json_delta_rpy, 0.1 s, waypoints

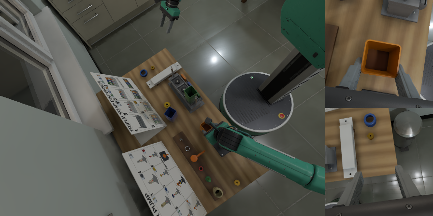R 560 -475 226, 49 9 -87, 17 -99 -1, 55. L 606 118 100, 8 -46 -88, -99 -17 0, 53. Camera 760 226 958, 2 -35 -94, -90 41 -17

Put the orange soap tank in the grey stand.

{"right": {"position": {"x": 0.0, "y": -0.9, "z": -0.7}, "rotation": {"roll": -0.3, "pitch": 0.4, "yaw": 0.0}}, "left": {"position": {"x": 23.8, "y": -28.1, "z": 34.8}, "rotation": {"roll": 0.1, "pitch": 0.1, "yaw": 7.5}, "grip": 0.39}}
